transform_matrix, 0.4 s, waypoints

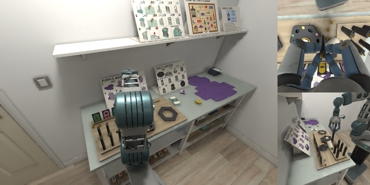R 426 -182 220, 0 -1 -100, 86 50 0, 19, tips 0 -22 155, 17 0 154, 0 16 154, -17 0 154. Base. Camera 8 108 751, 63 -52 -58, -64 -77 0
matrix: -0.504 0.864 0.001 0.426 0.864 0.504 -0.007 -0.182 -0.007 -0.002 -1.000 0.220; gripper: 0.019; thumb: 0.000 -0.022 0.155; index: 0.017 0.000 0.154; middle: 0.000 0.016 0.154; ring: -0.017 0.000 0.154
base: 0.000 0.000 0.000

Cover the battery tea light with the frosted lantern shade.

matrix: -0.535 0.845 -0.002 0.422 0.845 0.535 0.006 -0.097 0.006 0.001 -1.000 0.191; gripper: 0.015; thumb: 0.000 -0.020 0.154; index: 0.015 0.000 0.153; middle: 0.000 0.014 0.153; ring: -0.016 0.000 0.154
